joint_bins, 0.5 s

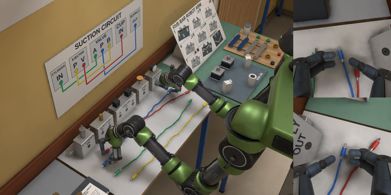R joints -3 15 102 -8 -70 151, 644 -261 34, 18 -42 -89, -93 -37 -1, 28, tips 0 -23 129, 12 22 131, -12 22 130. L joints -4 14 103 -14 -71 158, 628 274 33, 13 45 -89, 97 -25 1, 28, tips 0 23 130, 12 -22 130, -12 -22 130. Torso joints 522. Base. Camera -97 996 1384, 41 -59 -70, -82 -57 0

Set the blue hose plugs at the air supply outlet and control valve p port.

147 138 107 167 119 148 57 128 128 128 128 128 128 128 128 128 148 134 113 168 124 149 57 128 128 128 128 128 128 128 128 128 128 128 128 128
